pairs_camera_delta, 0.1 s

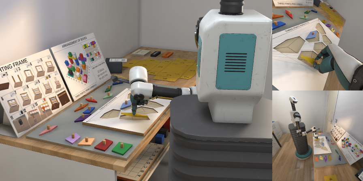R -6 91 1609, -9 93 35, 18 -33 93, 1, tips 16 35 124, 17 57 125, 7 45 63, -11 43 56, -22 42 51. Base. Camera 1567, 0 -94 -34

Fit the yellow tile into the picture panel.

position x=+0 y=+11 z=+4 grip=-1 thumb thumb_x=+1 thumb_y=+7 thumb_z=-2 index index_x=+1 index_y=-6 index_z=-3 middle middle_x=+0 middle_y=+0 middle_z=+0 ring ring_x=+0 ring_y=+0 ring_z=+0 little little_x=+1 little_y=+0 little_z=+0 | base forward=+0 left=+0 turn_left=+0.0
